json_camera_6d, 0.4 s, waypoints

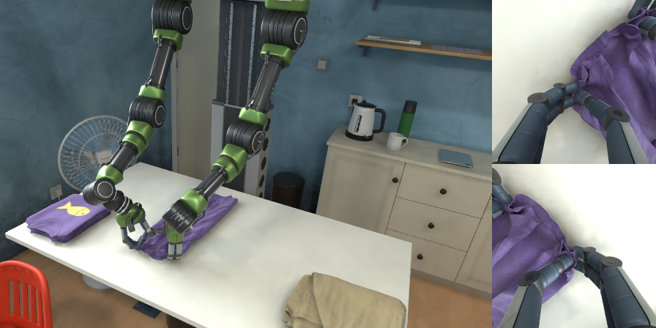R -366 270 1202, 7 90 44, -92 23 -33, 0, tips 0 -9 145, 12 5 147, -12 4 146. L -239 297 1167, -15 84 52, -28 -55 79, 0, tips 0 10 145, 12 -3 148, -12 -4 146. Base. Camera 798, 7 -90 -42
{"right": {"position": [-0.366, 0.270, 1.202], "rotation": [0.396, 0.376, -0.838, -0.916, 0.233, -0.328], "gripper": 0.000, "thumb": [0.000, -0.009, 0.145], "index": [0.012, 0.005, 0.147], "middle": [-0.012, 0.004, 0.146]}, "left": {"position": [-0.239, 0.297, 1.167], "rotation": [-0.947, 0.026, -0.320, -0.282, -0.546, 0.789], "gripper": 0.000, "thumb": [0.000, 0.010, 0.145], "index": [0.012, -0.003, 0.148], "middle": [-0.012, -0.004, 0.146]}, "base": [0.000, 0.000, 0.000]}

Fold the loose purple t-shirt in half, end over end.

{"right": {"position": [-0.364, 0.261, 1.201], "rotation": [0.401, 0.326, -0.856, -0.915, 0.196, -0.353], "gripper": 0.000, "thumb": [0.000, 0.016, 0.130], "index": [0.012, -0.018, 0.135], "middle": [-0.012, -0.015, 0.136]}, "left": {"position": [-0.237, 0.288, 1.164], "rotation": [-0.943, -0.025, -0.331, -0.272, -0.509, 0.816], "gripper": 0.000, "thumb": [0.000, -0.016, 0.130], "index": [0.012, 0.020, 0.134], "middle": [-0.012, 0.015, 0.135]}, "base": [0.000, 0.000, 0.000]}
